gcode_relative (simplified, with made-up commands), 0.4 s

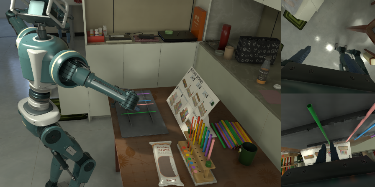R 465 -250 817, 66 -39 -64, 51 86 -1, 14. L 353 441 1096, 0 0 -100, 0 -100 0, 110. Base. Camera -463 -1267 1766, 58 63 -52, 75 -66 4

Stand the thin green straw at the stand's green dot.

T1 G91 G1 X1.0 Y0.1 Z-13.6 A1.0 B0.0 C0.5 S13.7
